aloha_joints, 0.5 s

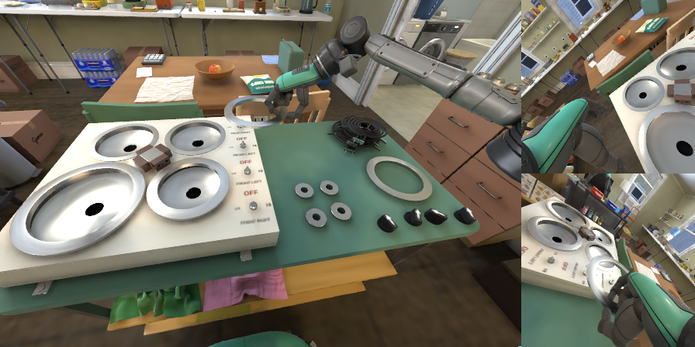R joints 105 45 -83 73 120 -67 -48, 634 -160 930, 3 11 -99, 33 94 11, 7, tips 18 32 106, 18 62 109, 6 45 63, -11 43 56, -22 42 51. L joints 89 82 -47 109 81 -84 25, 517 380 1024, 0 0 -100, -100 0 0, 96, tips 15 12 123, 21 -106 124, 4 -106 125, -13 -107 122, -28 -104 102. Torso joints 155. Base. Head -10 33. Camera 193 -15 1194, 67 -14 -73, -17 -98 4
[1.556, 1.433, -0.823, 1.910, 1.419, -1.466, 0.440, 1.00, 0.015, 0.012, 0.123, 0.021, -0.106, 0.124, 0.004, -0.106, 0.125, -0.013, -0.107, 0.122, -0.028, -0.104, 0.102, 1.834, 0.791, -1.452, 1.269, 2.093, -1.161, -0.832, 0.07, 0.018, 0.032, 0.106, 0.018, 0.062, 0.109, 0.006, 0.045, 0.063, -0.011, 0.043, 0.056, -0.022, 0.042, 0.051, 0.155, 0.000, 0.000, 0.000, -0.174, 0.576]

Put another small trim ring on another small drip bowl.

[1.554, 1.438, -0.824, 1.908, 1.422, -1.461, 0.436, 1.00, 0.015, 0.012, 0.123, 0.021, -0.106, 0.124, 0.004, -0.106, 0.125, -0.013, -0.107, 0.122, -0.028, -0.104, 0.102, 1.835, 0.791, -1.452, 1.274, 2.091, -1.160, -0.828, 0.00, 0.018, 0.039, 0.103, 0.020, 0.049, 0.100, 0.006, 0.045, 0.063, -0.011, 0.043, 0.056, -0.022, 0.042, 0.050, 0.155, 0.000, 0.044, 0.000, -0.173, 0.575]
